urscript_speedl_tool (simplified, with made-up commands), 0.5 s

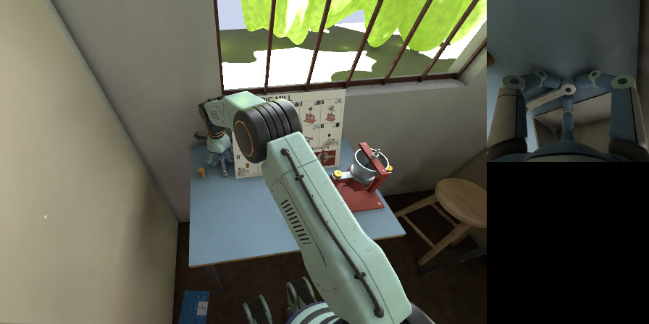R -89 676 574, 5 100 1, 74 -5 67, 27, tips 0 -22 133, 19 11 133, -18 11 133. Base. Camera 676, 0 77 64, 100 0 0

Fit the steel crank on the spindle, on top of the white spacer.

speedl(in_tool([0.000, 0.000, 0.000, 0.00, 0.00, 0.00]), a=5)
rq_move(251)
set_thumb([0.000, 0.010, 0.000])
set_index([-0.001, -0.002, -0.002])
set_middle([0.003, -0.002, -0.002])
set_base([0.000, 0.000, 0.000])
